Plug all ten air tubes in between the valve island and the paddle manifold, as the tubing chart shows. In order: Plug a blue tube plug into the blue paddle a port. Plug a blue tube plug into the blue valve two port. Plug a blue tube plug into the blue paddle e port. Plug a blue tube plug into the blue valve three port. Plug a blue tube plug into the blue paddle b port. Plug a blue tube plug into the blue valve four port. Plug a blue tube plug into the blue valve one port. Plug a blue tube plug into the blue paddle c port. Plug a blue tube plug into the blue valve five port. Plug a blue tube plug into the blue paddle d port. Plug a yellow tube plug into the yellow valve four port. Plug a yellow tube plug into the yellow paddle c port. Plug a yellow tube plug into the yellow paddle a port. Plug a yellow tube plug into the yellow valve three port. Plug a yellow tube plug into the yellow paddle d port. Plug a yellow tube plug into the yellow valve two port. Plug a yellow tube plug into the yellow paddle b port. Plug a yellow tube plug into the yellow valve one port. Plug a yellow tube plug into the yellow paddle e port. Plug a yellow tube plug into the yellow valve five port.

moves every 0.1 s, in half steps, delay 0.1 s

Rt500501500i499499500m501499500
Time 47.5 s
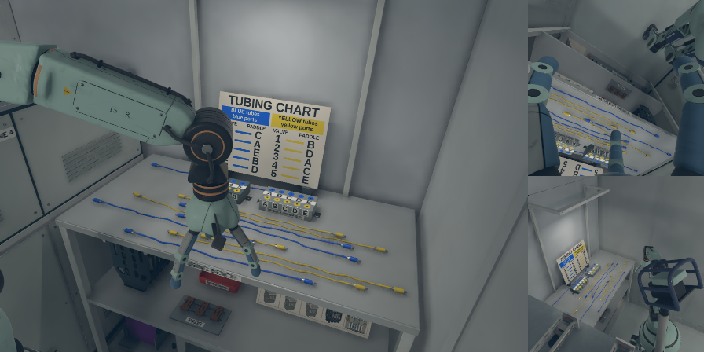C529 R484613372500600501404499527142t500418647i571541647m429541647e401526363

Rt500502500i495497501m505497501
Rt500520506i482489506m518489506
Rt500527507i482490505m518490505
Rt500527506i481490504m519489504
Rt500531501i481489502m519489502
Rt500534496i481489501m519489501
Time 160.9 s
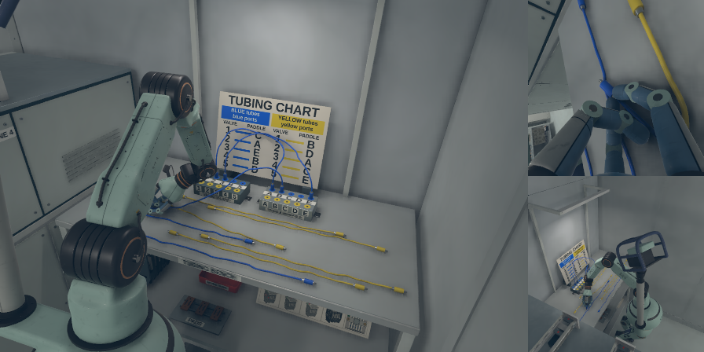C529 R411670493424564491564577508014t500527600i508499642m490501643e448559450

R512422502511496499500
R520402502520490498500
R532388506531484495500
R539378508540480493500
R547376510543478490500
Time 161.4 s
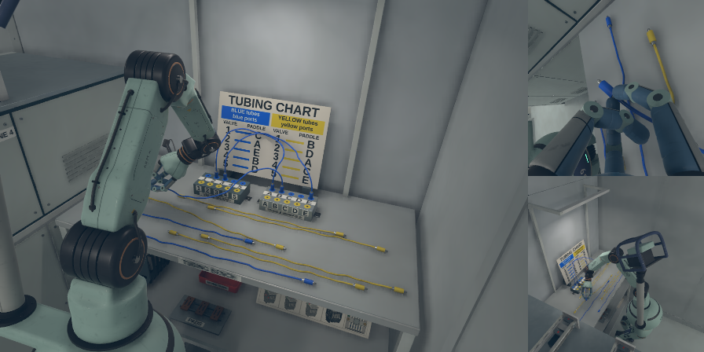C529 R416645495426567497564571528014t500528600i508499642m490501643e447545437

R551376512543476488500
R553380512545472484500
R557384513545470483500
R562386517544470480500
R565386520544470478500
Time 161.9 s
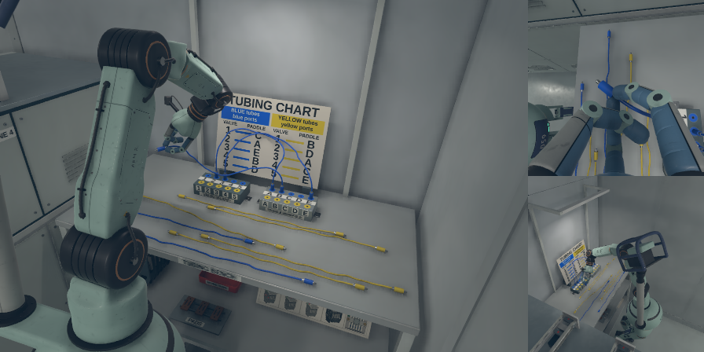C529 R432611498435575511560541569014t500527600i508500642m490501643e444532417

R567390521541470475500
R572394524540470471500
R577398528537472469500
R582404532533474468500
R587414537531478468500
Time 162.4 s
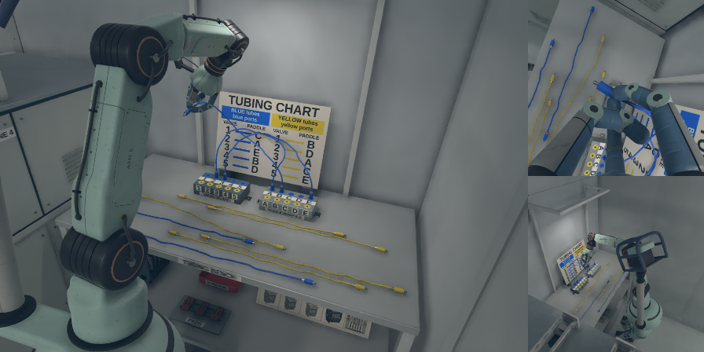C529 R452582505451583526541496591013t500528600i507500642m491502643e444529411

R592420541529480467500
R599430545527484468500
R604444551524488470500
R602476555518492474500
R594514554514496481500
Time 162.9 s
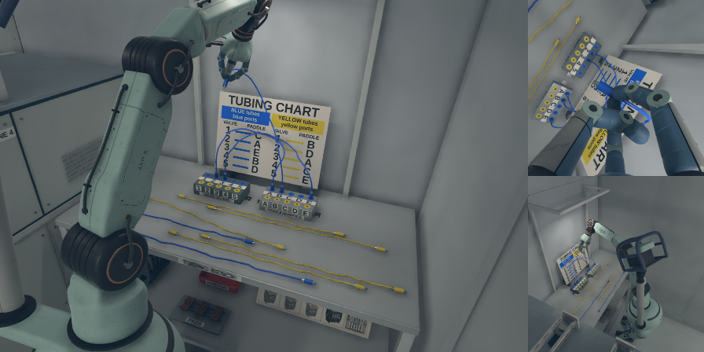C529 R479562518471586541519463591013t500527600i507500642m491502643e454536421

R554568542509500490500
R507612525
R477630512
R471632506
R472636504
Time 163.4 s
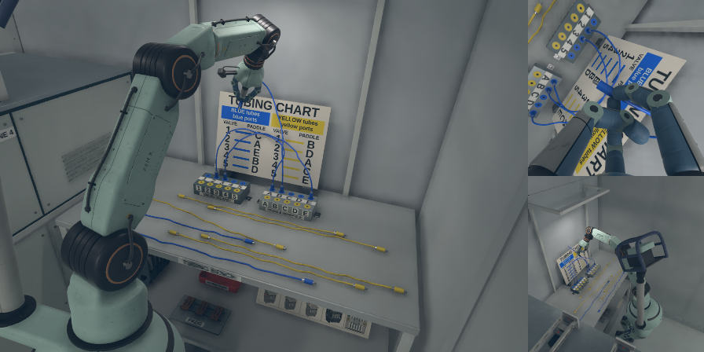C529 R485590526476586545516457589013t500528600i507500642m492501642e456538424

R474632502500500500500
R478632504503500499500
R482626505509500497500
R486608504523498493500
R489586501535498488500
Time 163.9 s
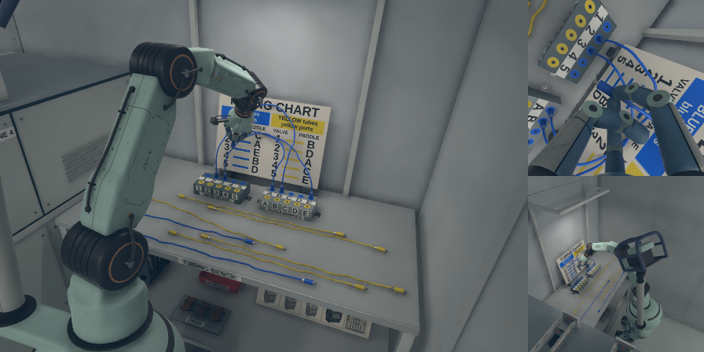C529 R480625528477582553514449585013t500527600i507500642m492501642e455539426

R494562498536500486500
R498550499531502489500
R499544502528502490500
R499544502526500491500
R501548504524500491500
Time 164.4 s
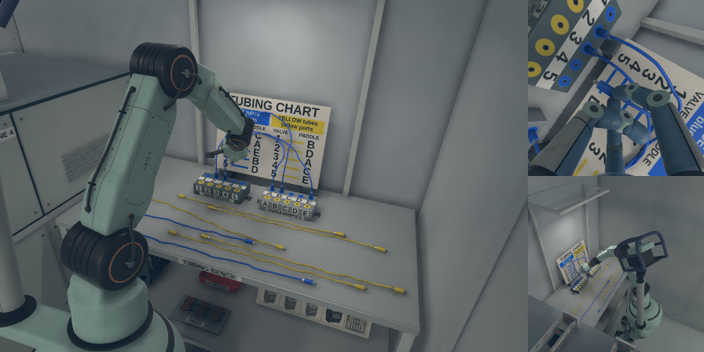C529 R479638529485567573509427568013t500528600i507500642m492501642e455539426

R502552507521500492500
R503550509514500494500
R505540510
R503522505503500499500
hold
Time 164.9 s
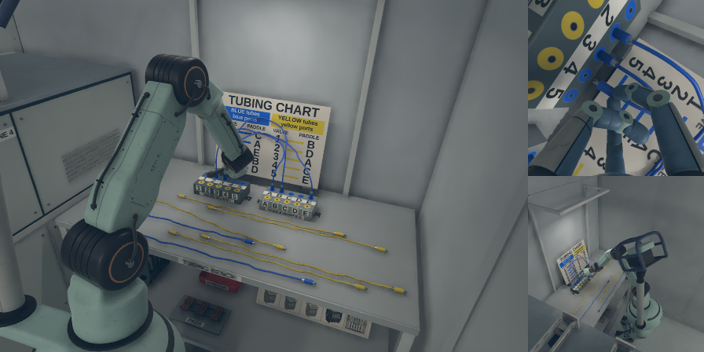C529 R480650531488558581505419559013t500527600i508500643m492501642e459546433

R500500500
hold
R499502502
R501506503
R502512501
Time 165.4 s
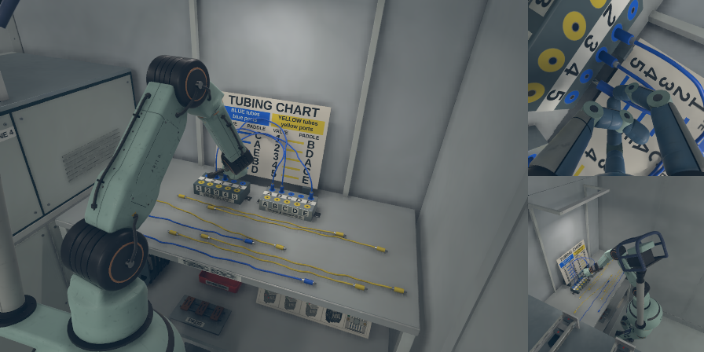C529 R480651531488557581505419558013t500528600i508500643m492501642e460547434

R502512501
R502512501
R500510500
R500510500
R497506495501500496500
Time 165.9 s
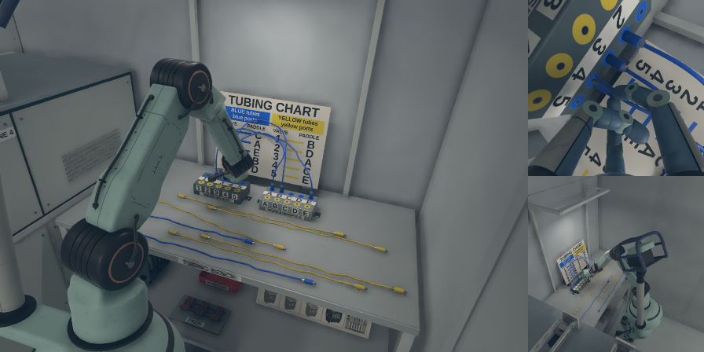C529 R481654531489557581505419558013t500527600i508500643m492501642e461548436

R497502489502500492500
R496500486501500490500
R498500487500500492500
R499500491499500496500
hold
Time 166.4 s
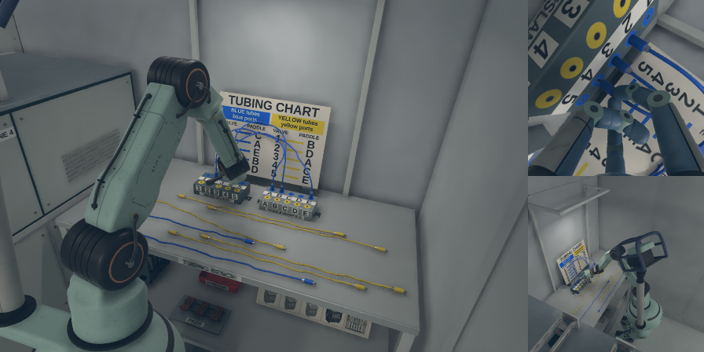C529 R480654528493557582500418557013t500528600i508501643m492502643e459547435

hold
hold
hold
hold
R502502501
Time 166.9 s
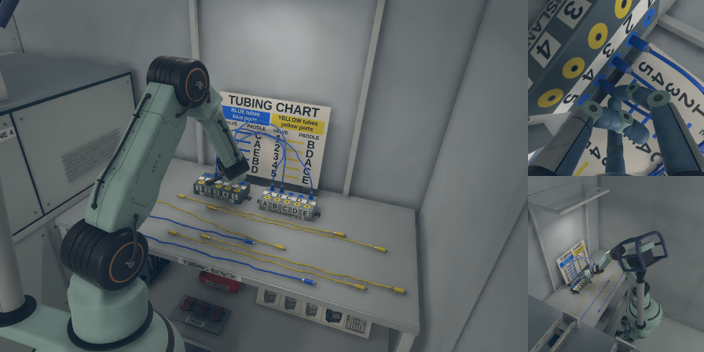C529 R480654528493557582499418557013t500527600i508501643m492502643e459547434

R502504501
R500510500
R501514498
R501518498
R501520498
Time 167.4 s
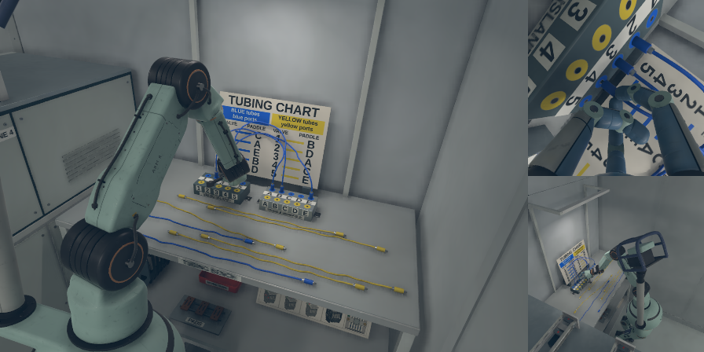C529 R481656528493557582499418557015t500528600i508504644m492506643e460548436

R501520498t500500501
R501518498i486492491m512492492
R500514500t500501502
R500510500
R499498502
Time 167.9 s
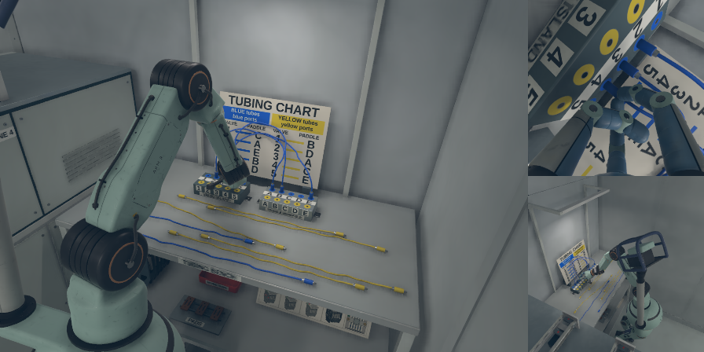C529 R481657528493556582499417556016t500528602i508506644m492507643e461549436

R501488504t500500498
R501490504
R499494502
hold
hold
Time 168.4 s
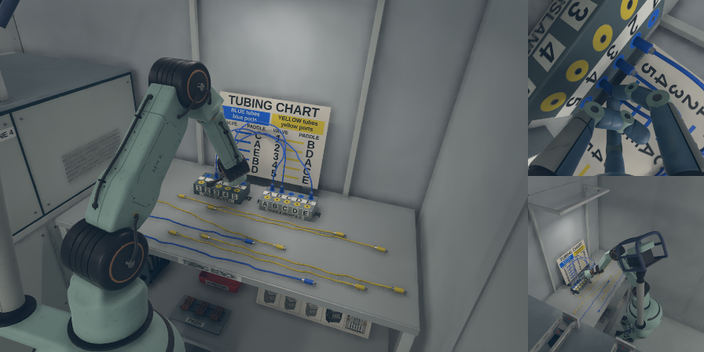C529 R481656528493557582499418557013t500528600i508499643m492500642e460548435

hold
Rt500500501i507504499m493504499
Rt500500502m493505499
Ri507505499m493505499
Ri510507502m489507502
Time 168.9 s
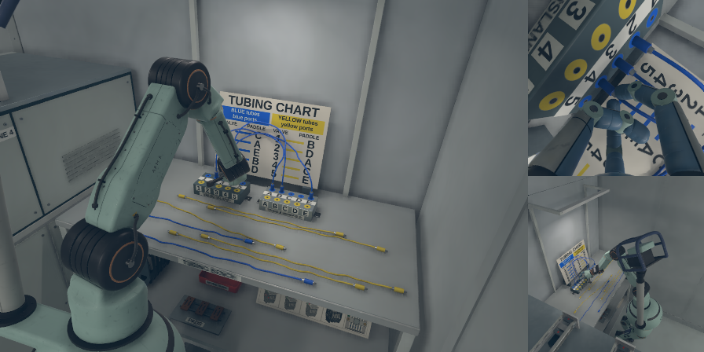C529 R481655528493557582499418557021t500528602i513502641m486504641e460548435

Rt500500499i506506504m495505504
Rt500499498i503505504m499503504
Ri499503503m503501503
Rt500500499i498501502m502501502
hold
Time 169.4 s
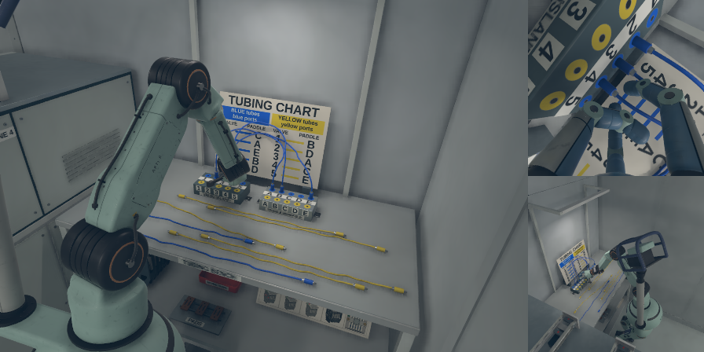C529 R481655528493557582499418557028t500528600i517509646m483509646e460548435

Rt500500501
Ri499500500
Rt500500502
Rm501500500
R502496494
R502494486
R503492471
R504494459
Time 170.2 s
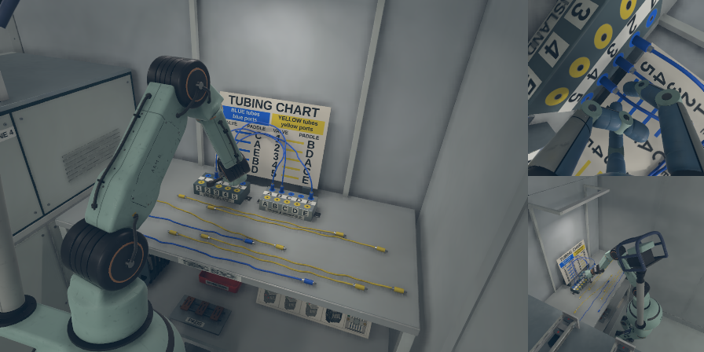C529 R481654525493557582499418557028t500528602i517509647m483510646e460546433

R509494444
R510492434
R509492430
R504488432
R478472443500502508500
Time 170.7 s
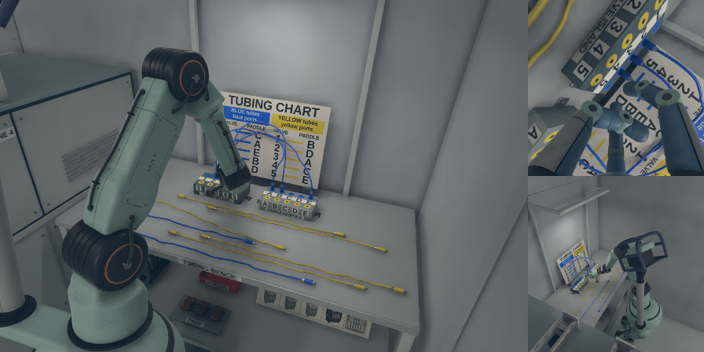C529 R483652509493557582499418557028t500528602i517509647m484510646e460541426

R445460456497504518500
R412472475490510539500
R390494489484516560500
R388508497478520571500
R395512501473522575500
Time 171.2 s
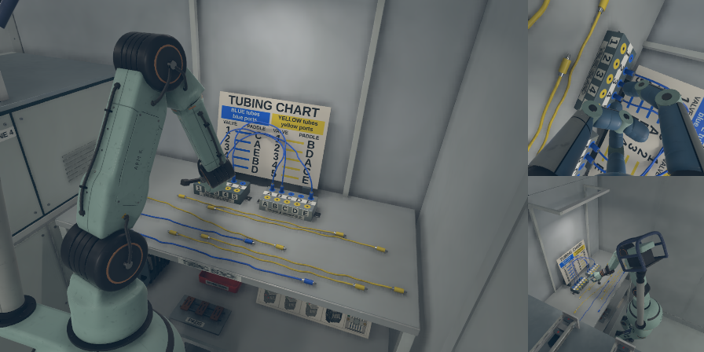C529 R462647500481559578532429562028t500528602i517509647m484510646e451533417

R398512500468526576500
R403512501465526571500
R407512503460528567500
R411512502457528566500
R412510500456528562500
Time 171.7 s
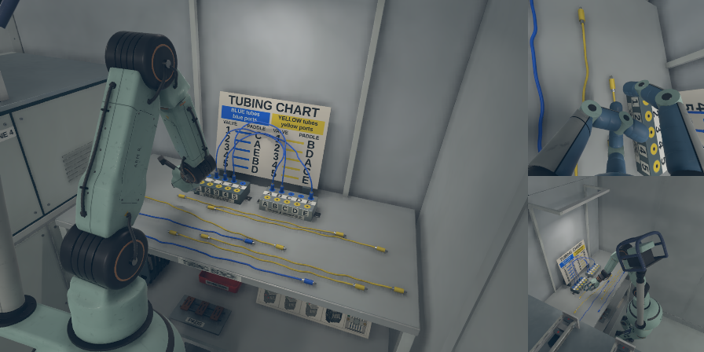C529 R435650500458563566579489560028t500528602i517509647m484510646e446534420

R411510502453528559500
R410510501447528555500
R410512501447526550500
R405510502446526546500
R399512500443524541500
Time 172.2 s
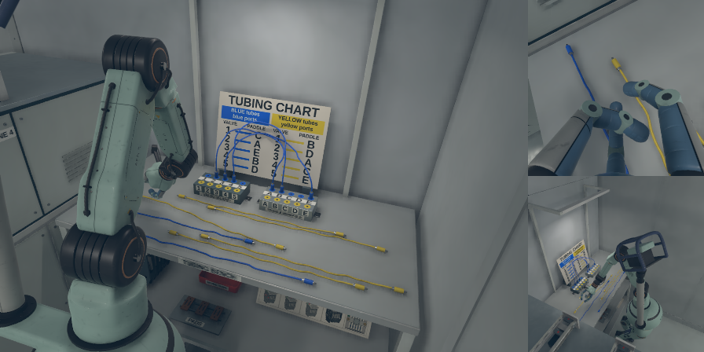C529 R409653499440564548580554526028t500528602i517509647m484510646e442536426

R395514501443520535500
R395516501447518530500
R407518503457512522500
R425522504470508516500
R448528505483504507500
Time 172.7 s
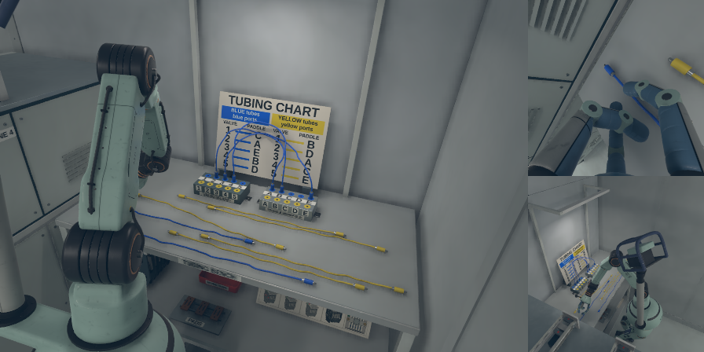C529 R382657499429565527563576483028t500528602i517509647m484510646e433542435

R468528503
R485516502
hold
hold
R486504506
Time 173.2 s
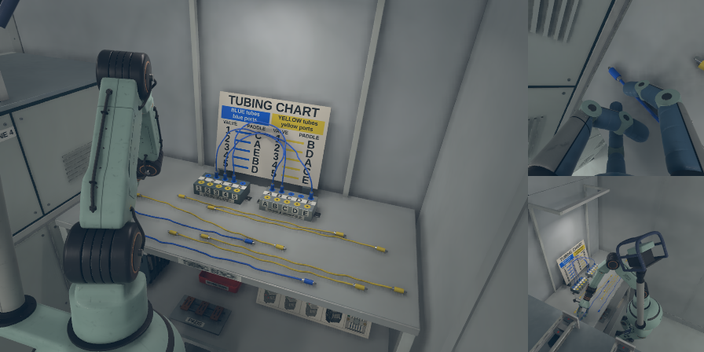C529 R376662499428565525561576478028t500528602i517509647m484510646e429546440

R471508512501500503500
R464514514
R464518514
R472524510
R483526507
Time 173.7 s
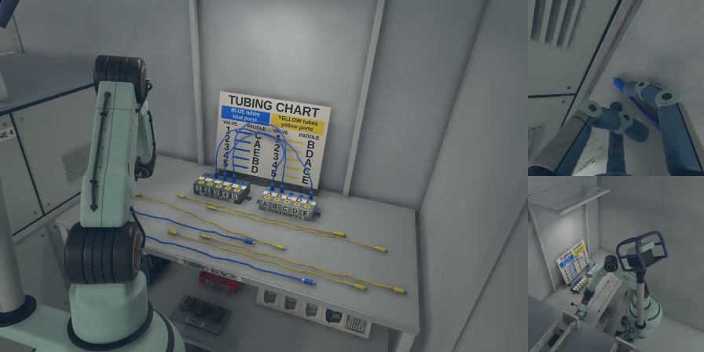C529 R368665502427564525560577479028t500528602i517509647m484510646e425550444

R491524503
R498520499
R501512498
hold
R500500500500502500500i500501500m500501501
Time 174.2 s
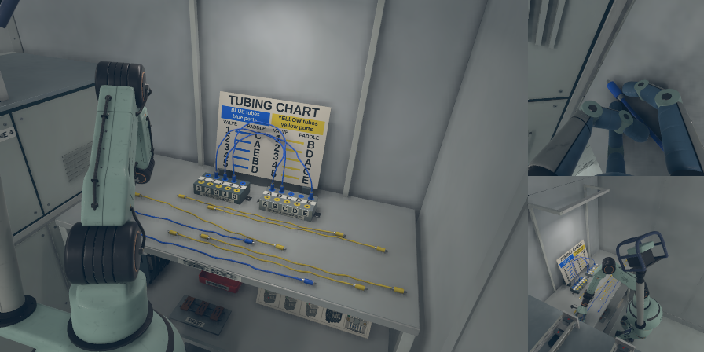C529 R366670503427564525560577479027t500528602i516509646m484509646e424554447

Ri500502501
Rm499502502
Ri493497500m505499501
Ri492497500m508497500
Ri492496500m508497500
Rm509496499
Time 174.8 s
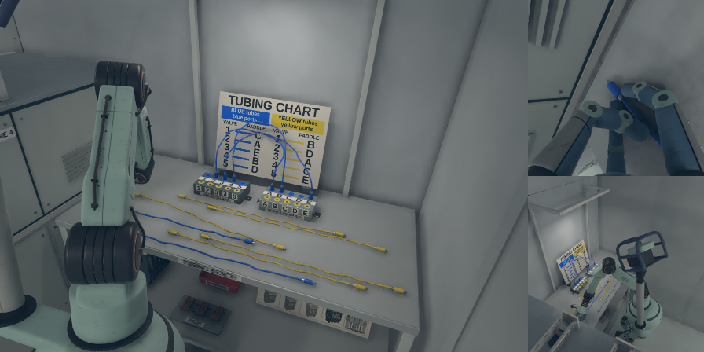C529 R366670503428564526560577478023t500528602i512508647m487508648e424554447

Ri497498499m507496498
Ri497498498m507496497
Ri497498496m504497495
Rt500500499i497500497m500500497
Rt500500498i496502496m497504498
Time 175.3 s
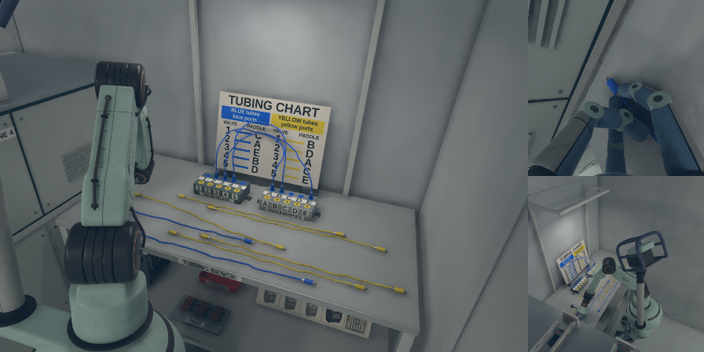C529 R366670503428564526560577478017t500528602i511505647m492504647e423554447

Ri495503497m498506499
hold
hold
hold
Rt500500502i491492496m508494499
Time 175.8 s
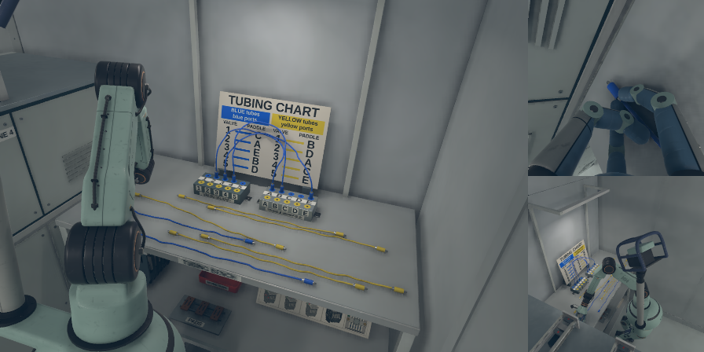C529 R366670503428564526560577478020t500528600i508508644m487509645e423554447

Ri487489490m514490491
hold
Ri489496492m513496491
Rt500500499i488501494m512500494
Rt500500498i488502494
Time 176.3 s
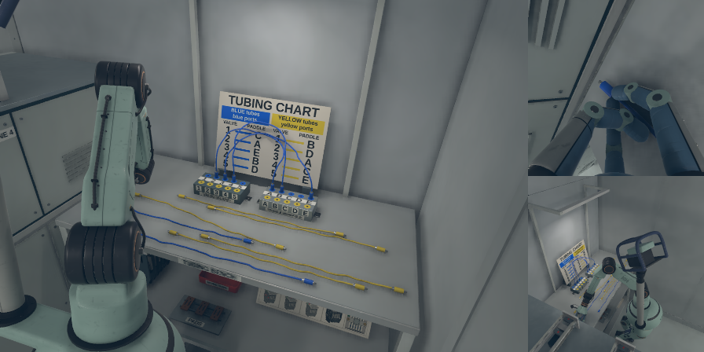C529 R366670503428564526560577478014t500528602i507499642m490501643e423554447

hold
hold
hold
R504480501
R511458504501498498500
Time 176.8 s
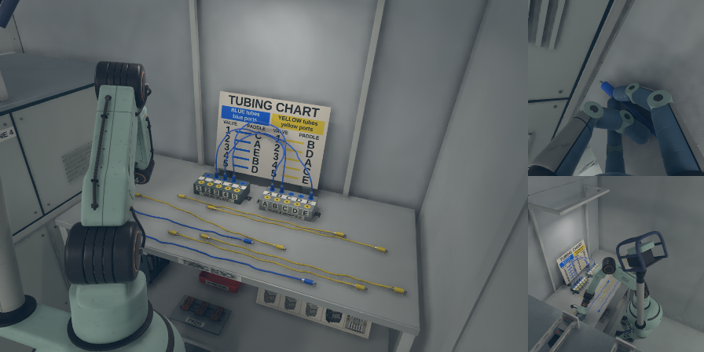C529 R366670503428564526560577478015t500528600i507501642m490503644e424552446

R539448510502496494500
R567448519504492489500
R588456525504488472500
R602468529506486454500
R602476529511486443500
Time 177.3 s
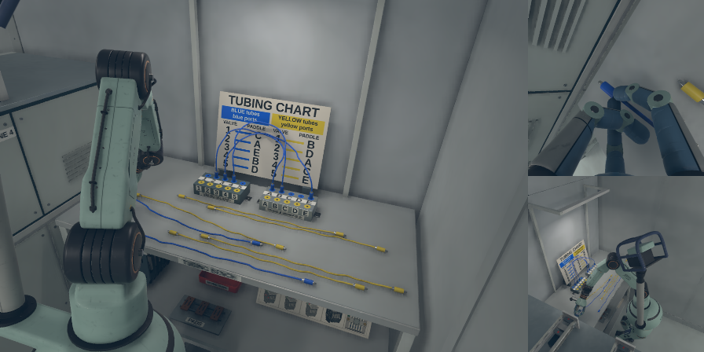C529 R380658507434571524569570484014t500528600i507501642m490503643e430545439

R596478530515488440500
R588480527516488442500
R584480526513488443500
R582480525506488445500
R580484525500488446500
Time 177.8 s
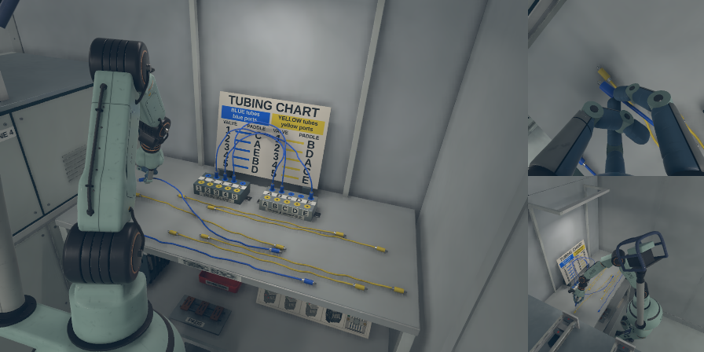C529 R409652515478593528598522502014t500528600i507501642m490503643e431538430

R580484525494488439500
R582484527488492431500
R585486529489498421500
R589486532495502415500
R591490539505504416500
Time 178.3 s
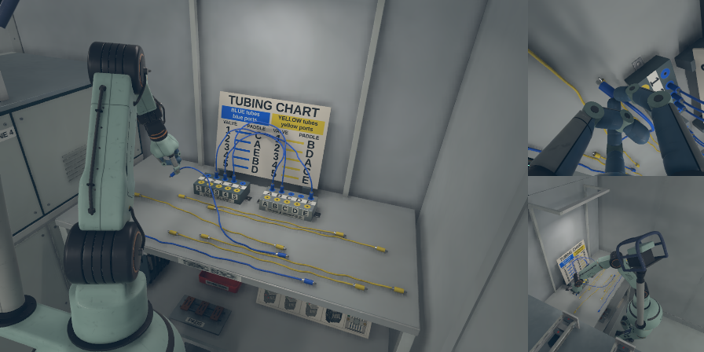C529 R434648522535591521592462510014t500528600i507502642m490503643e426545438

R584498545513502424500
R564510551516500442500
R546520554514498460500
R528524546508498480500
R515520534
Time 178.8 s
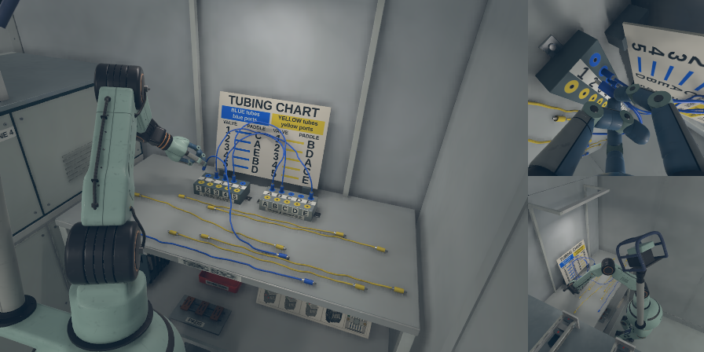C529 R453648534575560528562421503014t500528600i507502642m491502643e422557450

R507512517
hold
hold
hold
R497506501490498497500
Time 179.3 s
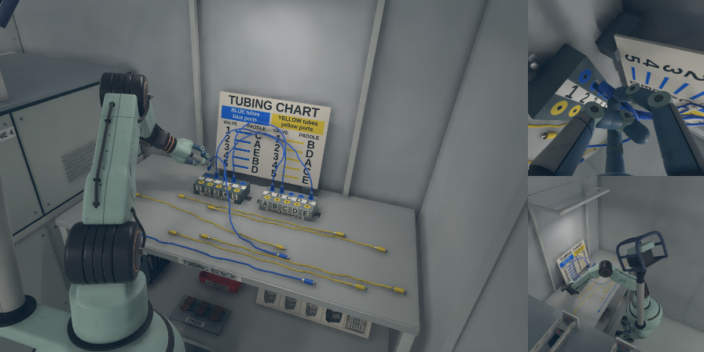C529 R455650538577557529559419502014t500528600i507502642m491502643e422561453

R497508503481500494500
R496510505479500493500
R497510503479500493500
hold
R500502500496500499500
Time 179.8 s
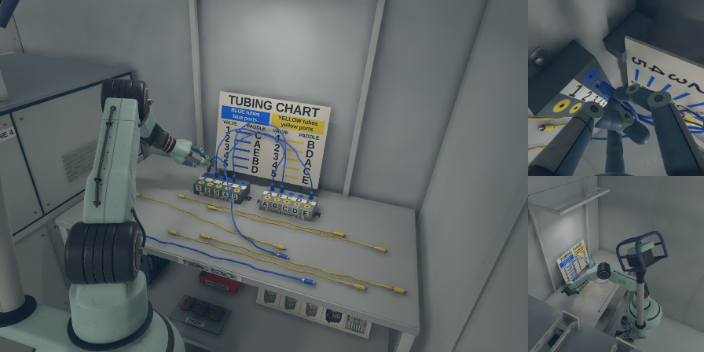C529 R455652539579557521556418515014t500528600i507502642m491502643e421566457

hold
hold
hold
R499502502
R500506500
R500508500
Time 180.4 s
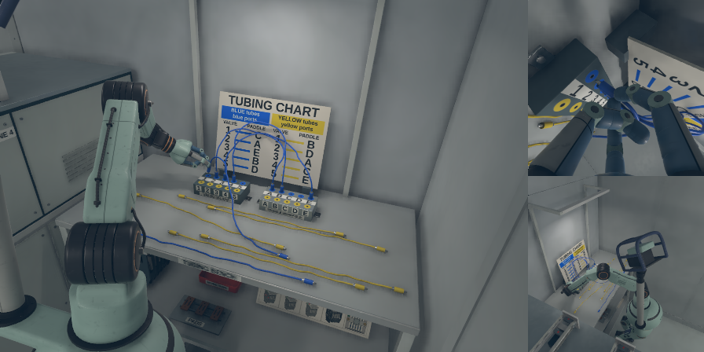C529 R455653539579557520555418516014t500528600i507502642m491502643e421567457

R500510500
R500510500
R496506499
R492502498
R490502497
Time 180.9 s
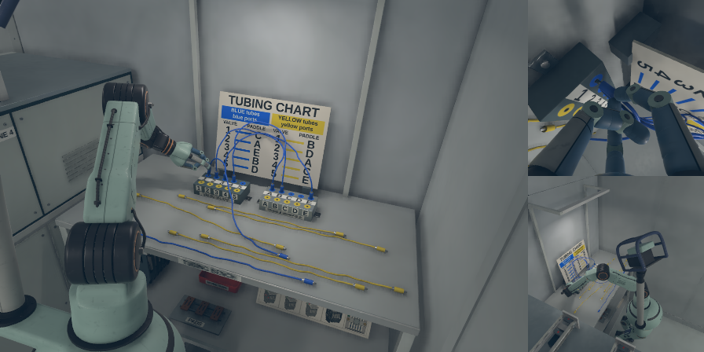C529 R454655539579557520555418516014t500528600i507503642m491503643e420568458

R490502499
R492502500
hold
hold
R500500500
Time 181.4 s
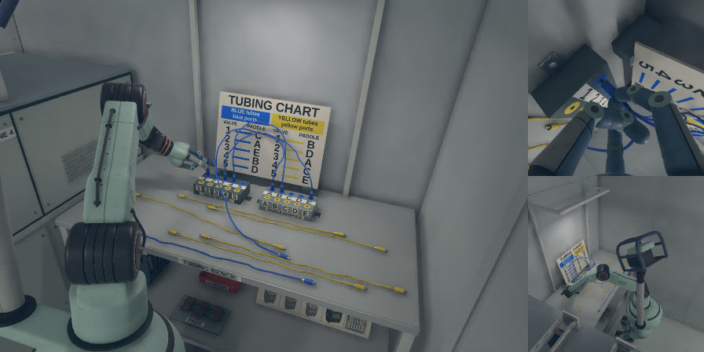C529 R452655538580557520555418516014t500528600i507503643m491503643e419568458

hold
hold
hold
hold
R500502500
R498504499
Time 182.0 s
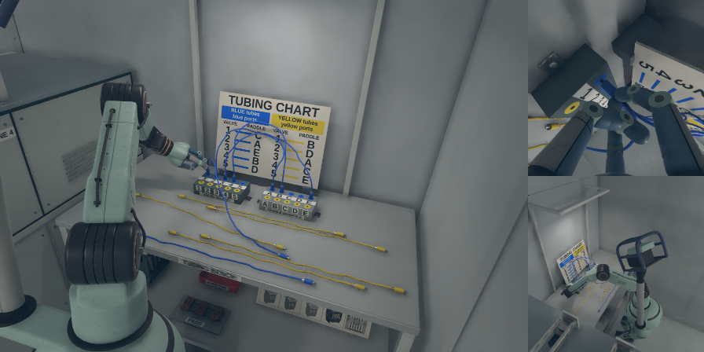C529 R453655538580557520555418516014t500528600i507503643m491503643e419568458

R498510499
R498514499
R498518499
R498520499
R499520502
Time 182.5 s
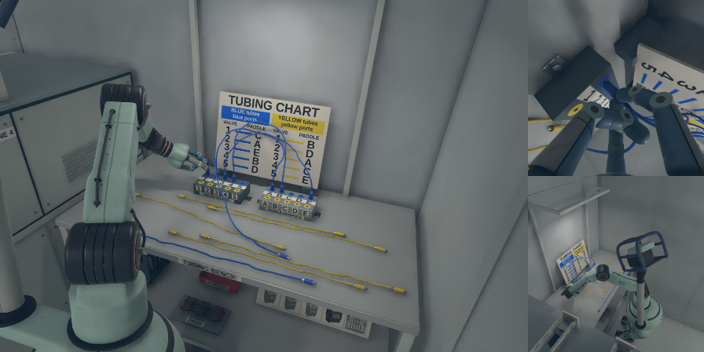C529 R452657538580557520555418516016t500528600i507507643m490506644e419569458

R499518502i489492492m511494493
Rt500500501
R502508501m511493493
R504498501t500500502
R506488502
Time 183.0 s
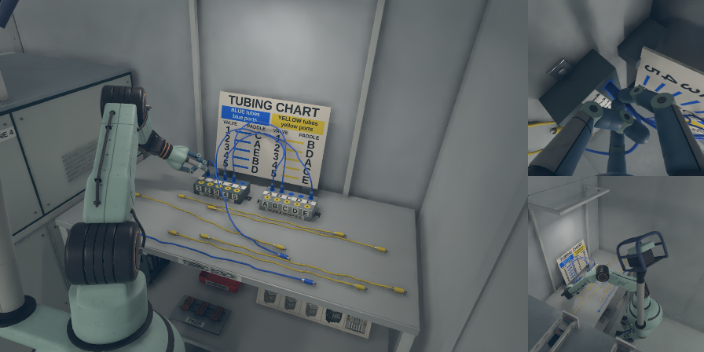C529 R452658538580557520555418516018t500528601i507508643m490508644e419570459

R504488501
R500492500
hold
hold
hold
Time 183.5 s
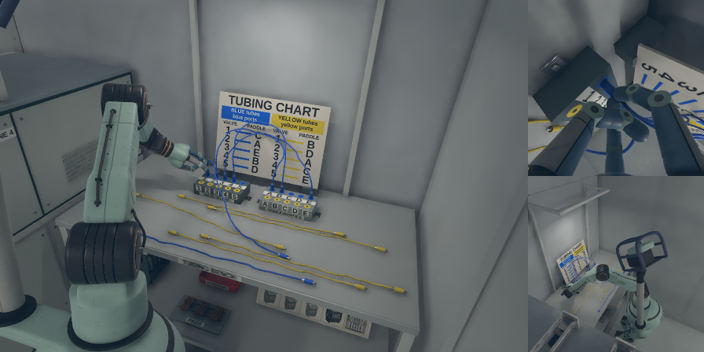C529 R453656538579557520555418516014t500528602i507502642m491501642e419569458

Rt500500499i507504501m494504499
Ri507504499m493504499
Ri507504499m493504499
Rt500500501i510506502m491506502
Ri506505504m496505503
Ri503503504m500503504
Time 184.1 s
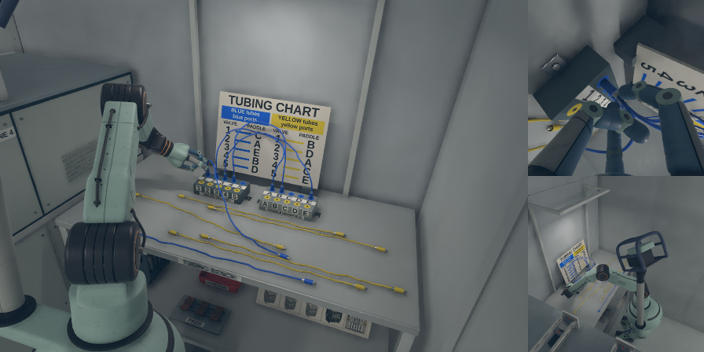C529 R452656538579557520555418516027t500528602i516507642m482507642e419569458

Rt500500498i500501503
Ri499500502m502500503
hold
hold
hold
R498494499t500500501
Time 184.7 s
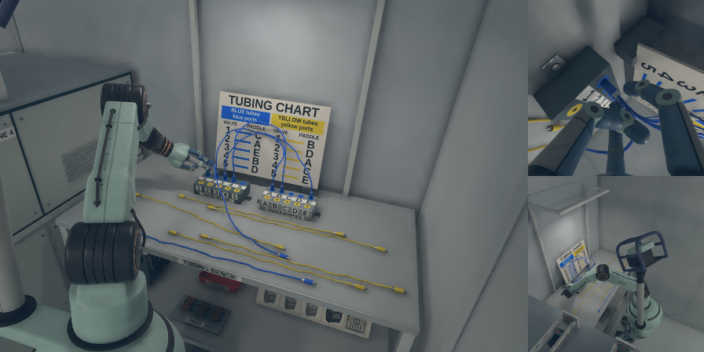C529 R452656538579557520555418516029t500528600i517509647m483509647e419569458

R494486498
R487482496t500500502
R478482491
R464482487
R453482483
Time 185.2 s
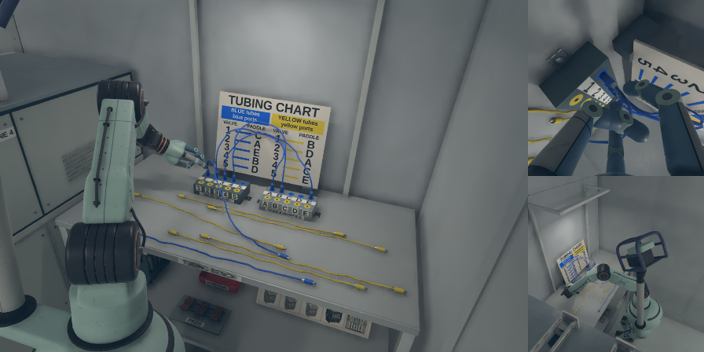C529 R448652537579557520555418516029t500528602i517509647m483509647e418566456

R446484479
R446484473498500499500
R455482450490496497500
R475482425478488495500
R517490411456478493500
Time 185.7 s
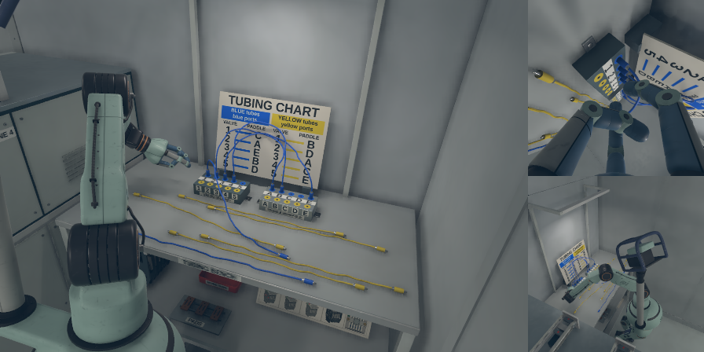C529 R435647527580557520553418522028t500528602i517509647m483509647e412561451

R557500409436468489500
R579508415426464490500
R581512422421462490500
R577512427421462492500
R574510429420460496500
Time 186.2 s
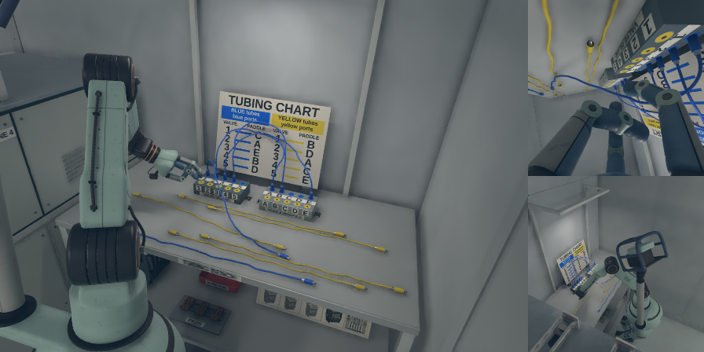C529 R452648503580559510529447580029t500528602i517509647m483509647e420549442

R571510432421460499500
R571510432422460501500
R571510432424460504500
R571510434422460507500
R576510431422460509500
